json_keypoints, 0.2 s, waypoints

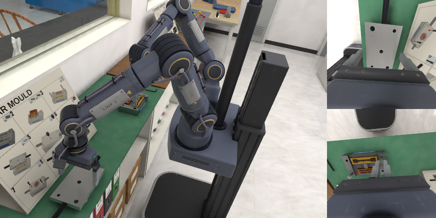R 362 42 89, 0 0 -100, -1 100 0, 11. L 372 517 66, 0 0 -100, 100 0 0, 110. Base. Camera 45 984 724, 16 -81 -56, -95 -27 13
{"right": {"points": [362.3, 41.7, 208.5, 362.3, 26.4, 88.5, 362.1, 57.2, 88.5]}, "left": {"points": [371.7, 517.2, 185.6, 436.8, 516.9, 65.7, 306.8, 516.5, 65.6]}, "base": [0.0, 0.0, 0.000]}

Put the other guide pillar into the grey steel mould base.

{"right": {"points": [362.2, 41.3, 208.4, 362.7, 31.7, 88.3, 362.6, 51.7, 88.4]}, "left": {"points": [371.5, 517.1, 185.8, 436.6, 516.9, 65.8, 306.6, 516.5, 65.7]}, "base": [0.0, -0.2, 0.000]}
